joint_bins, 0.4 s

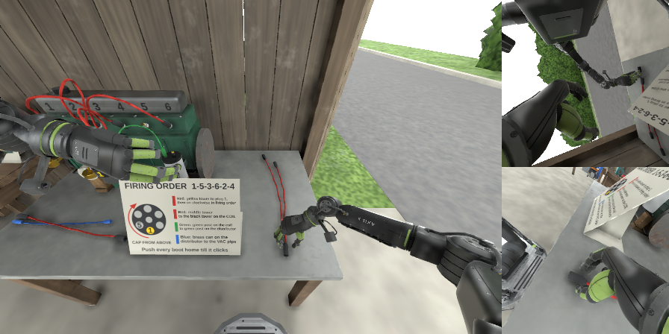R joints 51 47 -79 91 -76 53 126, 389 -140 36, -20 6 -98, 12 99 3, 32, tips 15 23 124, 24 70 125, 6 71 125, -10 40 66, -21 39 59. L joints 102 82 -83 118 -30 59 56, 386 189 445, 64 -58 -50, 67 74 0, 68, tips 15 -5 124, 24 -88 125, 6 -88 125, -10 -40 66, -22 -39 59. Torso joints 401. Base. Head 0 41. Camera 106 1 677, 75 0 -66, 0 -100 0

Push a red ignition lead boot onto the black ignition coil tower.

124 124 126 123 127 126 122 85 128 128 128 128 128 128 128 128 128 128 128 128 128 128 128 128 128 128 128 128 128 128 180 128 128 128 128 128 128 128 128 128 128 128 128 128 128 128 128 128 128 128 128 128
